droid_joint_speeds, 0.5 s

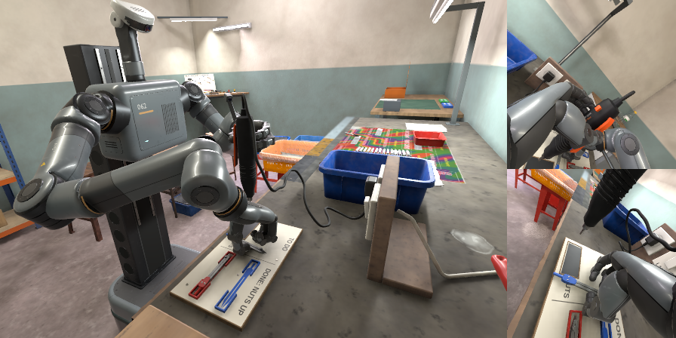R joints 33 53 -18 95 83 -79 -38, 604 -262 9, 0 -2 -100, 42 91 -2, 9, tips 18 28 108, 26 65 109, 6 44 75, -13 40 67. L joints 36 20 -49 113 -7 -35 135, 549 -165 220, 14 -99 -3, -99 -14 0, 40, tips 16 -18 124, 26 -75 124, 6 -75 125, -13 -39 59. Torso joints 501. Base. Camera 816 -664 370, -42 83 -37, 90 43 -5

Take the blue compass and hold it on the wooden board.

[0.00, 0.00, 0.00, 0.00, 0.00, -0.01, 0.00, 1.00, 0.000, 0.000, 0.000, -0.001, -0.015, 0.000, 0.000, 0.000, 0.000, 0.000, 0.000, 0.000, 0.00, 0.00, 0.00, 0.00, 0.00, 0.00, 0.00, 0.74, 0.000, 0.000, 0.000, 0.000, 0.000, 0.000, 0.000, 0.000, 0.000, 0.000, 0.000, 0.000, 0.000, 0.000, 0.000, 0.000]
